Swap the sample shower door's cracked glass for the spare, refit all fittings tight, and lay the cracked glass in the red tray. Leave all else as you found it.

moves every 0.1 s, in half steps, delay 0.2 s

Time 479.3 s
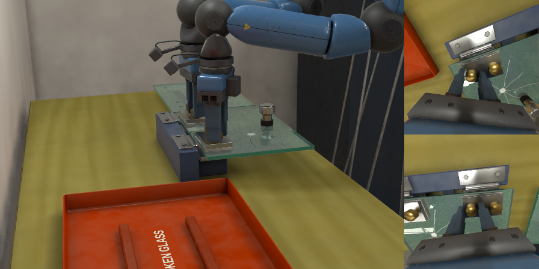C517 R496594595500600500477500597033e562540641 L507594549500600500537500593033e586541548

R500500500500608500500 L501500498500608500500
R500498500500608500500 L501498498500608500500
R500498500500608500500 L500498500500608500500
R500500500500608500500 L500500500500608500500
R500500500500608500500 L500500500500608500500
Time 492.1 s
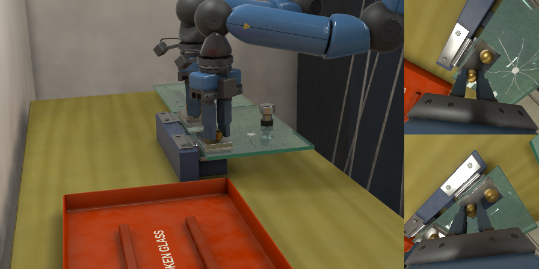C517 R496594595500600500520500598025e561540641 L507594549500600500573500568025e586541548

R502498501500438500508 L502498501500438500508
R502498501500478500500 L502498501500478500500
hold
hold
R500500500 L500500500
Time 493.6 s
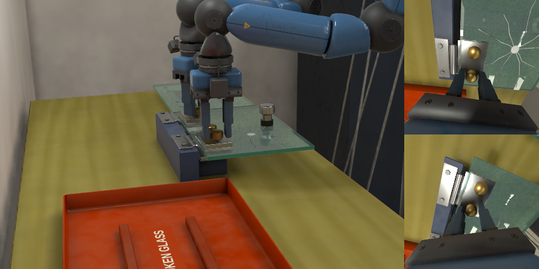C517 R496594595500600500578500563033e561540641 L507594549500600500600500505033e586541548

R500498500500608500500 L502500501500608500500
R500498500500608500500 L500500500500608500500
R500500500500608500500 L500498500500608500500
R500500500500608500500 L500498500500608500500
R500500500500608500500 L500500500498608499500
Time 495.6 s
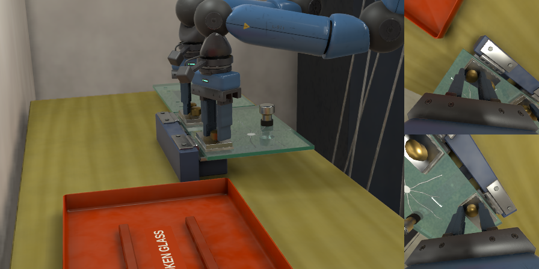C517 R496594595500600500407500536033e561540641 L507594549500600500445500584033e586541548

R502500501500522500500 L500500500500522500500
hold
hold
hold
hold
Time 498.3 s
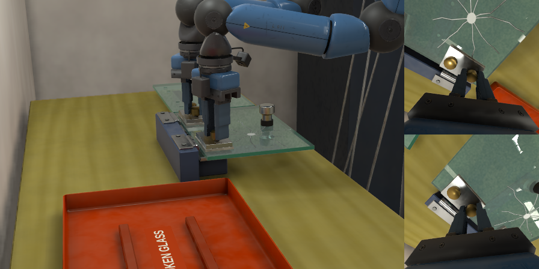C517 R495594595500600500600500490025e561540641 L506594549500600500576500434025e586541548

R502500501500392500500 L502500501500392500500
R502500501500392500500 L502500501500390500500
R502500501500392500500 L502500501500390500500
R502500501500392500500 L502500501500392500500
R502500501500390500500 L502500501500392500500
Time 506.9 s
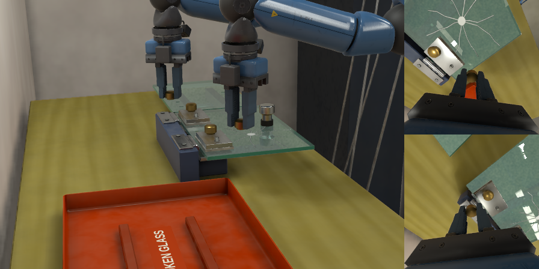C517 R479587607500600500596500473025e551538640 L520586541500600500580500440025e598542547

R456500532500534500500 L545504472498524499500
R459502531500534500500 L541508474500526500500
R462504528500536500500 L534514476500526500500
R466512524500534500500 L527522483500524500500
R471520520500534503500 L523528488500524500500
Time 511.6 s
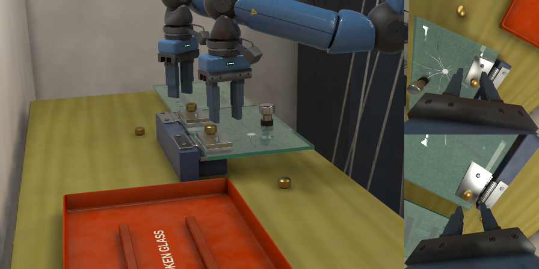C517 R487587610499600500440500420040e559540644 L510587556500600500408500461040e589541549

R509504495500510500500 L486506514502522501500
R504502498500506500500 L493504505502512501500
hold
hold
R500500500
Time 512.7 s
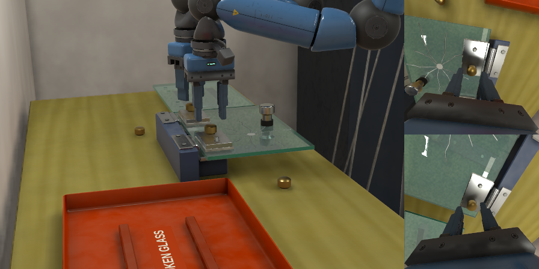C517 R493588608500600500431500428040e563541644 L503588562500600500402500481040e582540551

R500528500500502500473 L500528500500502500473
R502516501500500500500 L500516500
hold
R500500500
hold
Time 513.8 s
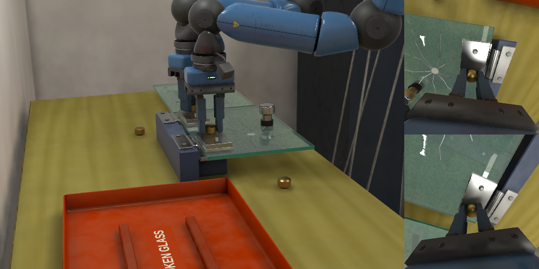C517 R492595608500600500442500419025e563541645 L503595562500600500405500468025e583540551

R502500501500390500500 L501500498498390499500
R502500501500392500500 L503500500500392500500
R502500501500392500500 L503500500500392500500
R502500501500392500500 L502500501500392500500
R502500501500392500500 L502500501500392500500
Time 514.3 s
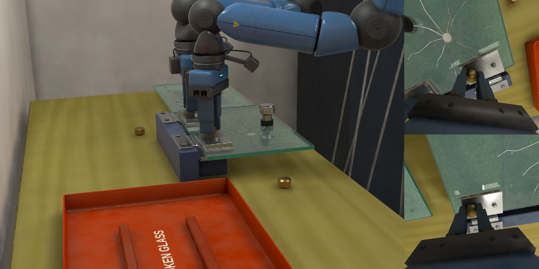C517 R492595608500600500541500409025e563541645 L503595562500600500480500402025e583540551

R502500501500392500500 L502500501500392500500
R502500501500392500500 L502500501500392500500
R502500501500392500500 L502500501500392500500
R502500501500392500500 L502500501500392500500
R502500501500392500500 L502500501500392500500
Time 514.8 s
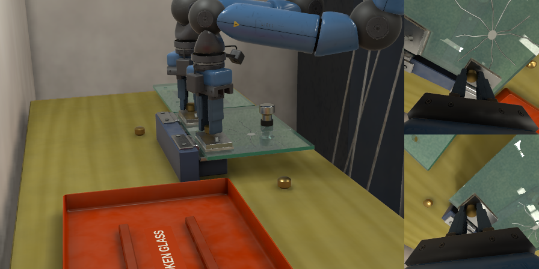C517 R492595608500600500598500479025e563541645 L503594562500600500567500426025e583540551

R502500501500392500500 L502500501500392500500
R502500501500392500500 L502500501500390500500
R502500501500392500500 L502500501500392500500
R502500501500392500500 L502500501500392500500
R502500501500392500500 L502500501500392500500
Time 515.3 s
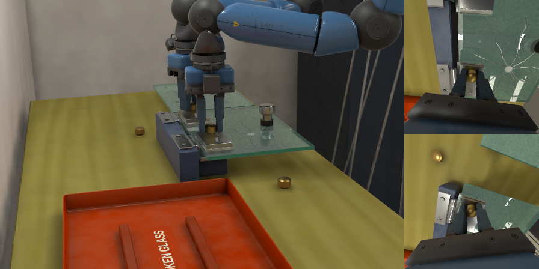C517 R492595608500600500568500574025e563541645 L504594562500600500598500522025e583540551

R502500501500392500500 L502500501500392500500
R502500501500400500510 L502500501500398500510
R502500501500438500508 L500500500500436500508
R502500501500478500500
hold
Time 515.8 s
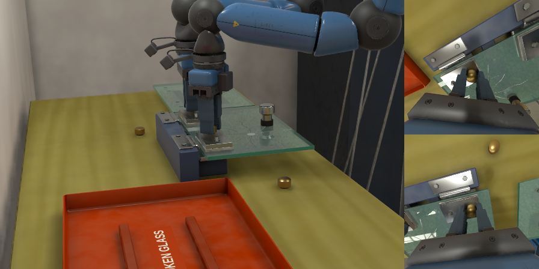C517 R493594608500600500478500598026e563541645 L504594562500600500537500593025e583540551

R498498499500508500500 L500500500500508500500
R498498499500548500500 L500500500500546500500
R498500499500588500500 L500498500500588500500
R500500500500604500500 L500498500500606500500
R500500500500608500500 L500500500500608500500
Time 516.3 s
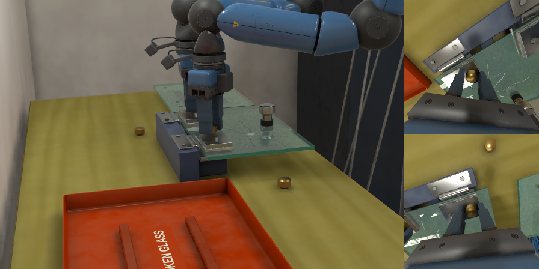C517 R493594608500600500499500600033e563541645 L504595562500600500556500583033e583540551

R503500500500610500500 L502500501500608500500
R501498498500608500500 L502500501500608500500
R500498500500608500500 L500500500500608500500
R500500500500610500500 L500500500500610500500
R500500500500608500500 L500498500500608500500
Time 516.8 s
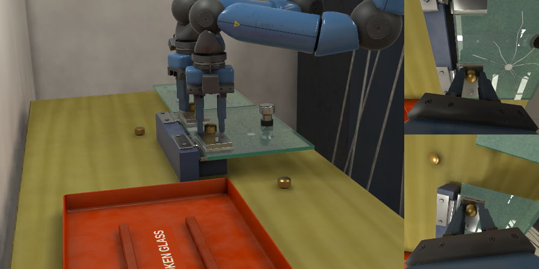C517 R493594608500600500585500552033e563541645 L504595562500600500600500494033e583540551

R500500500500608500500 L500498500500608500500
R500500500500608500500 L500500500500608500500
R500500500500608500500 L500500500500608500500
R500498500500608500500 L500500500498610499500
R500498500500608500500 L500500500498610499500
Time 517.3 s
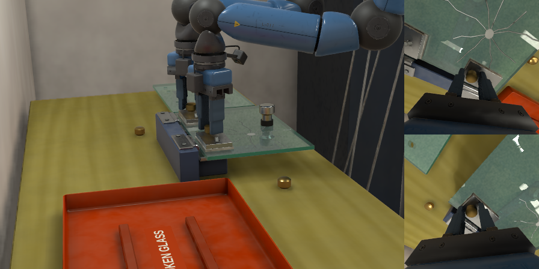C517 R493595608500600500588500452033e563541645 L504594562499600500545500410033e583540551

R500500500500610500500 L500500500500608500500
R502500501500610500500 L500498500500608500500
R502500501500608500500 L500498500500608500500
R500500500500608500500 L500500500500608500500
R500500500500608500500 L501500498500608500500
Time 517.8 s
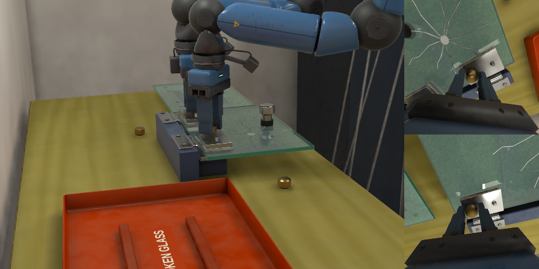C517 R493595608500600500492500400033e563541645 L503594562500600500436500423033e583540551

R500498500500608500500 L500500500500608500500
R500500500500608500500 L502500501500608500500
R500500500499608502500 L502500501500608500500
R500500500499610502500 L500500500500610500500
R503498500500608500500 L500498500500610500500
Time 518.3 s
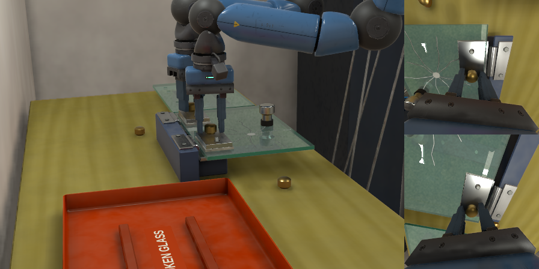C517 R492595608500600500415500448033e563541645 L504595562500600500400500506033e583540551

R501498498500608500500 L500498500500608500500
R500500500500608500500 L500500500499608502500
R500500500500608500500 L500500500499608502500
R500500500500600500480 L500500500500600500480
R500500500500562500500 L500498500500562500500
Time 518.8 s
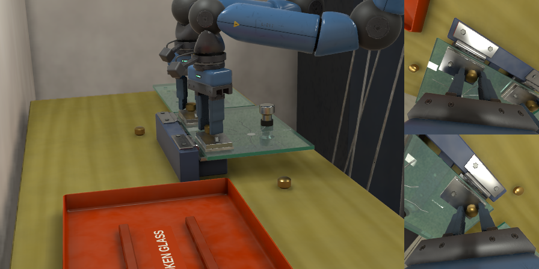C517 R493595608500600500412500547033e563541645 L504595562500600500455500590033e583540551

R500500500500522500500 L500498500500520500500
hold
L502500501500500500500
hold
hold
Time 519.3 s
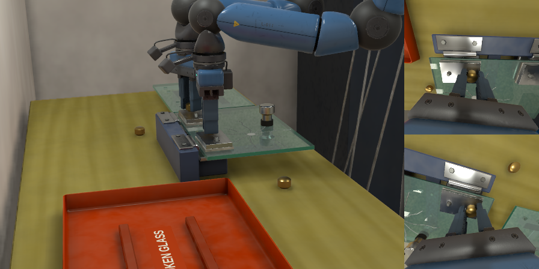C517 R492595608500600500437500577025e563541645 L503594562500600500492500600024e583540551

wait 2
R500498500500452500500 L502500501500454500500
R500498500500406500500 L502500501500406500500
R500498500500394500500 L502500501500392500500
R502498501500392500500 L502500501500390500500
R502498501500392500500 L502500501500390500500
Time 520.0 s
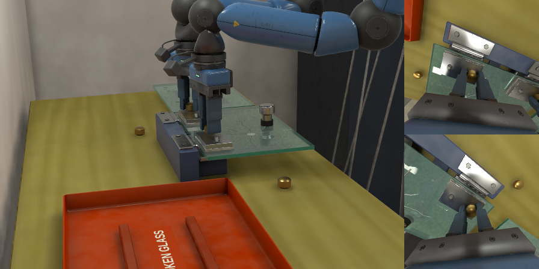C517 R492595608500600500409500541025e563541645 L503594562500600500449500586024e583540551

R502498501500392500500 L502500501500392500500
R503498500500392500500 L502500501500392500500
R503498500500392500500 L502500501500390500500
R503498500500390500500 L502500501500392500500
R503498500500390500500 L502500501500392500500
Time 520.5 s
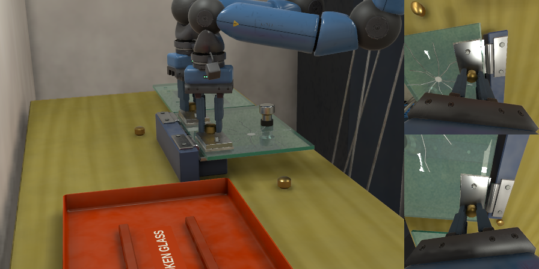C517 R492595608500600500418500442025e563541645 L503594562500600500400500499024e583540551

R502498501500392500500 L502500501500392500500
R502498501500392500500 L502500501500392500500
R502498501500392500500 L500500500500390500500
R502498501500392500500 L500500500499390502500
R502498501500392500500 L500500500499392502500
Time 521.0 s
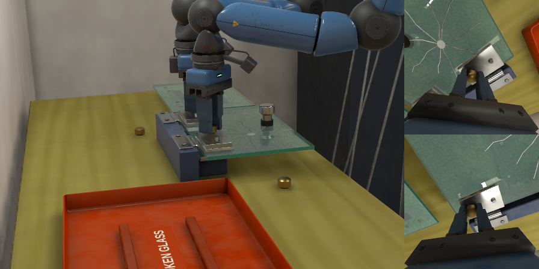C517 R492594608500600500510500400025e564541645 L504594562500600500451500413024e582540551

R502498501500390500500 L500500500499392502500
R502498501500392500500 L500500500499392502500
R502498501500392500500 L500500500500392500500
R502498501500392500500 L500500500500392500500
R502498501500392500500 L500500500500392500500
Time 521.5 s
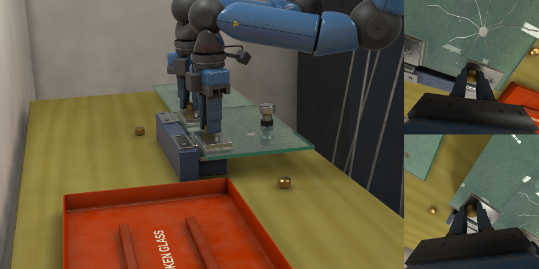C517 R492594608500600500591500458025e563541645 L504594562500600500551500414025e583540551

R502498501500390500500 L500500500500390500500
R502498501500392500500 L502500501500392500500
R502498501500392500500 L502500501500392500500
R502498501500392500500 L502500501500392500500
R502498501500392500500 L502500501500392500500
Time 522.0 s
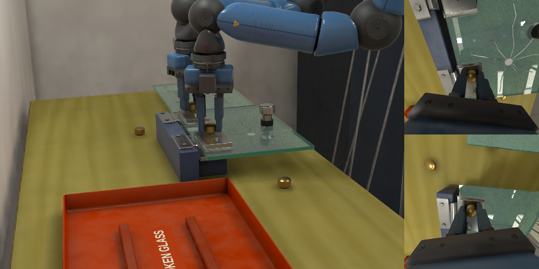C517 R492594608500600500582500558025e563541645 L503594562500600500600500500025e583540551

R502498501500390500500 L502500501500390500500
R502498501500392500500 L502500501500390500500
R500498500500400500510 L502500501500400500510
R500498500500438500508 L502500501500438500508
R500498500499478502500
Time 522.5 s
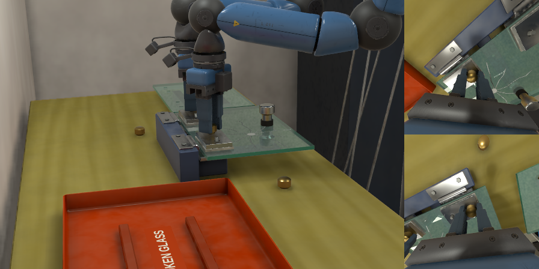C517 R493594608500600500492500600025e563541645 L503594562500600500550500587025e583540551

hold
L500500500
L500500500500500500500
R500500500500508500500 L500498500500508500500
R500500500500548500500 L500498500500546500500
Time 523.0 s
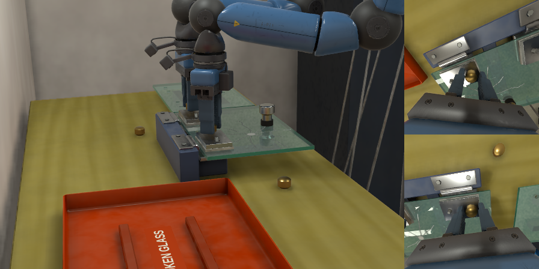C517 R493594608500600500473500596033e563541645 L504594562500600500534500594033e583540551

R502500501500588500500 L500500500500588500500
R503500500500604500500 L500500500500606500500
R501500498500608500500 L500500500500608500500
R500498500500608500500 L500500500500608500500
R500498500500608500500 L501498498500608500500
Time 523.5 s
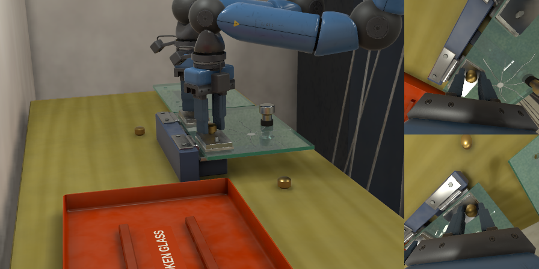C517 R493594608500600500539500592033e564541645 L504594562500600500585500553033e583540551

R500500500500608500500 L500498500500608500500
R500500500500608500500 L500500500500608500500
R500500500500610500500 L500500500500608500500
R500500500498610499500 L500500500500608500500
R500500500498608499500 L500500500500610500500
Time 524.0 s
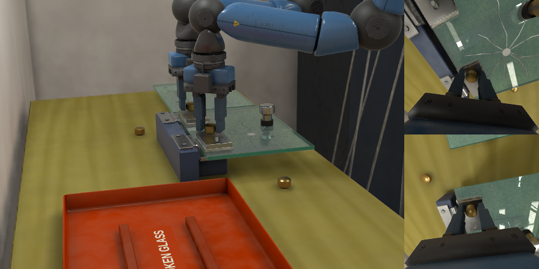C517 R493594608500600500599500513033e564541645 L504594562500600500589500454033e583540551

R500498500500608500500 L500500500500608500500
R500498500500608500500 L500498500500608500500
R500500500500608500500 L500498500500608500500
R502500501500608500500 L500500500500608500500
R500500500500608500500 L503500500498610499500
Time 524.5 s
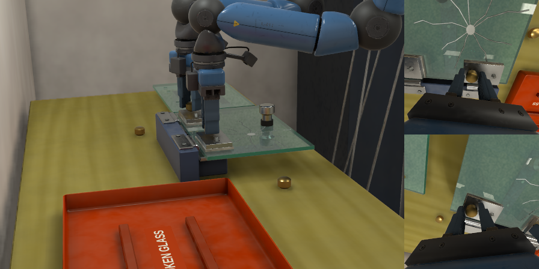C517 R493594608500600500552500415033e563541645 L503594562500600500494500400033e583540551

R500500500500608500500 L502500501500608500500
R500498500500608500500 L500500500500608500500
R502498501500608500500 L500500500500608500500
R500500500500608500500 L500498500500608500500
R500500500500610500500 L500498500500608500500
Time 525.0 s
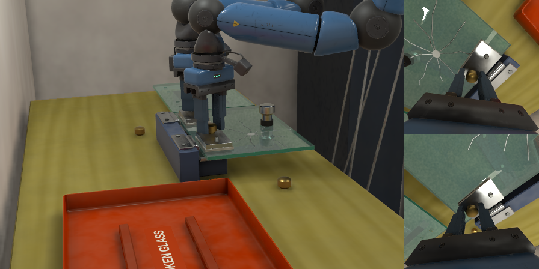C517 R493594608500600500452500412033e563541645 L504594562500600500410500455033e582540551

R500500500500610500500 L500500500500608500500
R501500498500608500500 L500500500500608500500
R501500498499608502500 L500500500500608500500
R500498500499608502500 L500498500500610500500
R502498501500608500500 L500498500500610500500
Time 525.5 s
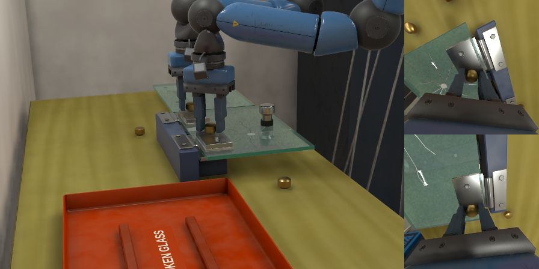C517 R493594608500600500401500487033e563541645 L504594562500600500411500546033e582540551

R500500500500608500500 L500500500500606500500
R500500500500600500480 L500500500500600500480
R500500500500562500500 L500500500502562501500
L502500501502522501500
hold
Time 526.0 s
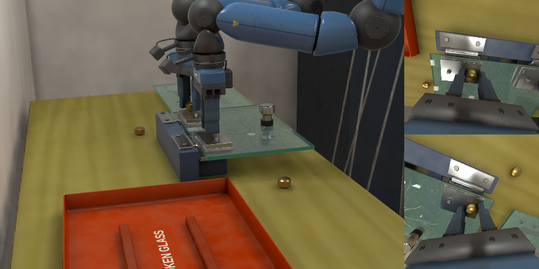C517 R493594608500600500433500574033e563541645 L503594562500600500488500599033e582540551

R500498500500500500500
hold
hold
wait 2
R500498500500454500500 L500498500500452500500
R500498500500406500500 L500498500500406500500
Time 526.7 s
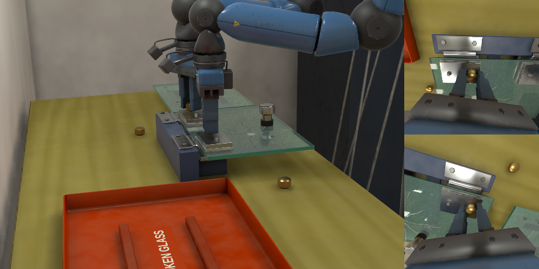C517 R493594608500600500436500577025e563541645 L504594562500600500492500600025e583540551

R500498500500392500500 L500498500500394500500
R501498498500392500500 L500498500500392500500
R501498498500392500500 L500498500500392500500
R501498498500392500500 L500498500500392500500
R503498500500392500500 L500498500500390500500
